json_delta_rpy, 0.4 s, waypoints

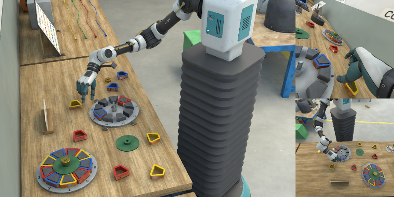R 522 -389 81, 35 21 -91, 86 33 40, 46, tips 15 5 124, 15 89 126, 6 43 74, -10 41 63, -22 40 58. Base. Camera 1367 843 1093, -59 -58 -57, -70 72 0

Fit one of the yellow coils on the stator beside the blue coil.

{"arm": {"position": {"x": 9.0, "y": -52.7, "z": -14.9}, "rotation": {"roll": -23.1, "pitch": -0.6, "yaw": 19.2}, "thumb": {"thumb_x": 0.0, "thumb_y": 0.1, "thumb_z": 0.0}, "index": {"index_x": 0.1, "index_y": -0.2, "index_z": 0.0}, "middle": {"middle_x": 0.0, "middle_y": 0.1, "middle_z": 0.3}, "ring": {"ring_x": 0.0, "ring_y": -1.1, "ring_z": 2.1}, "little": {"little_x": 0.5, "little_y": -1.0, "little_z": 1.6}}, "base": {"forward": 0.0, "left": -0.1, "turn_left": 0.0}}
